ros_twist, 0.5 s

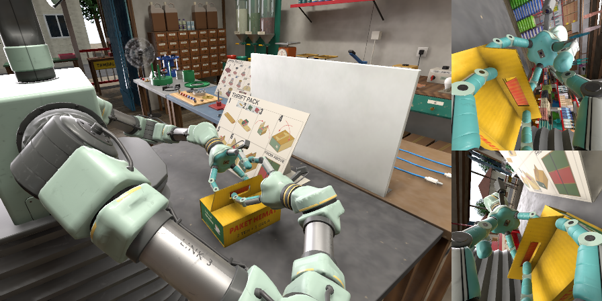R 440 -100 124, -1 96 -27, -19 -27 -94, 109, tips 0 -62 146, 53 31 147, -54 32 146. L 411 -84 125, -6 -96 -27, 20 -27 94, 108, tips 0 62 147, 53 -31 147, -54 -31 147. Base. Camera 71 -599 532, 45 78 -44, 85 -52 -4

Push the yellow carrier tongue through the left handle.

right_twist: {linear: {x: 0.003, y: 0.006, z: 0.002}, angular: {x: 0.28, y: -0.01, z: -0.40}}
right_gripper: {position: 0.113}
right_thumb: {thumb_x: 0.000, thumb_y: 0.000, thumb_z: 0.000}
right_index: {index_x: 0.001, index_y: 0.002, index_z: -0.002}
right_middle: {middle_x: 0.002, middle_y: -0.001, middle_z: 0.001}
left_twist: {linear: {x: 0.000, y: 0.000, z: 0.000}, angular: {x: 0.00, y: 0.00, z: 0.00}}
left_gripper: {position: 0.111}
left_thumb: {thumb_x: 0.000, thumb_y: 0.000, thumb_z: 0.000}
left_index: {index_x: 0.000, index_y: 0.000, index_z: 0.000}
left_middle: {middle_x: 0.000, middle_y: 0.000, middle_z: 0.000}
cmd_vel: {linear: {x: 0.000, y: 0.000}, angular: {z: 0.000}}
